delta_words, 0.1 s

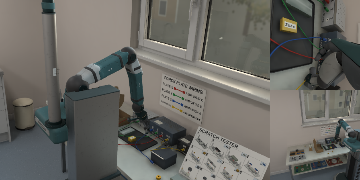R 138 915 1581, 38 87 -30, 13 27 95, 11, tips 17 28 106, 18 66 108, 7 43 74. Base. Camera 1012, 2 36 93, 100 -6 0

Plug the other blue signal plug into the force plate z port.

R left 3 down 1 near 27 tipaway 4 cw 8 tipleft 1 open 1t500500500i500500499m500500499 B500500500
